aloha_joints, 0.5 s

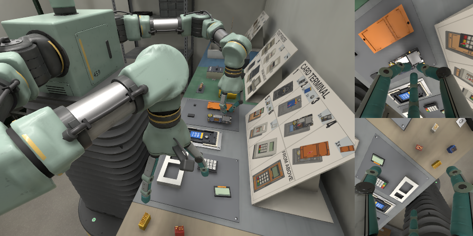R joints 89 56 -83 120 -127 118 14, 420 -269 136, 0 0 -100, -98 -17 0, 142, tips 0 -82 147, 71 41 147, -71 41 147. L joints 90 27 -98 89 -120 99 34, 542 131 66, 0 0 -100, 100 5 0, 15, tips 0 16 147, 14 -8 147, -13 -8 147. Torso joints 322. Base. Camera 517 -521 486, -23 77 -60, 97 26 -3
[1.578, 0.479, -1.706, 1.545, -2.088, 1.724, 0.586, 0.11, 0.000, 0.016, 0.147, 0.014, -0.008, 0.147, -0.013, -0.008, 0.147, 1.557, 0.984, -1.441, 2.102, -2.216, 2.059, 0.252, 1.00, 0.000, -0.082, 0.147, 0.071, 0.041, 0.147, -0.071, 0.041, 0.147, 0.322, 0.000, 0.000, 0.000]

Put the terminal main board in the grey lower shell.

[1.546, 0.481, -1.709, 1.561, -2.108, 1.699, 0.615, 0.48, 0.000, 0.042, 0.147, 0.036, -0.021, 0.147, -0.037, -0.021, 0.147, 1.557, 0.984, -1.441, 2.102, -2.216, 2.059, 0.252, 1.00, 0.000, -0.082, 0.147, 0.071, 0.041, 0.147, -0.071, 0.041, 0.147, 0.322, 0.000, 0.000, 0.000]
